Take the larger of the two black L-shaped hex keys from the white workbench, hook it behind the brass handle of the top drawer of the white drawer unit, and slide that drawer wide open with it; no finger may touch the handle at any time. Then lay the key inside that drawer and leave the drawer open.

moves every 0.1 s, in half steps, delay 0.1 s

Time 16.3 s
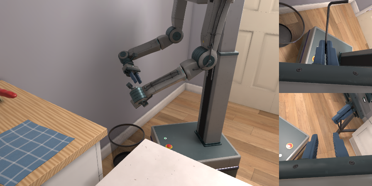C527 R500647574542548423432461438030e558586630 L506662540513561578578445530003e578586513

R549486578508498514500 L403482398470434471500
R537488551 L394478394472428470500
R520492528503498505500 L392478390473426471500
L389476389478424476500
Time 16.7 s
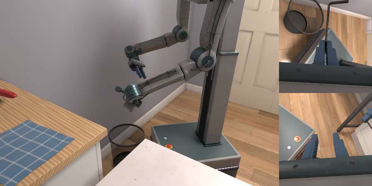C527 R507645586539554425435459436030e570587640 L491660524497572569552442562003e574585506

R505498504 L391474389481422478500
L391470389485420481500
L393468388487418484500
L393466388491416487500
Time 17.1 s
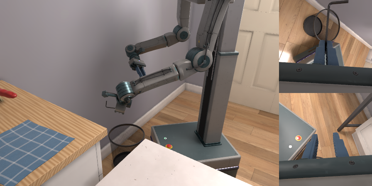C527 R508644587539555426435459436030e572587642 L473656507480580556515445583003e568583499

L392466386492416490500
L392462386497416495500
L392460386501416497500
L394458385505416502500
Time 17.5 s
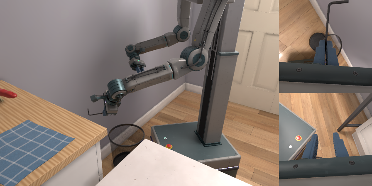C527 R508644587539555426435459436030e572587642 L456652490463584541474449582003e561580493

L396458386507416505500
L402458392509422509500
L410460399510428510500
L427464417509440509500
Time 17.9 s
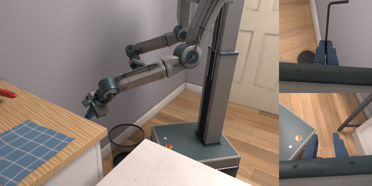C527 R508644587539555426435459436030e572587642 L439646473447581524443445561003e552575488

L446472438507456508500
L467482461506472506500
hold
L493492492
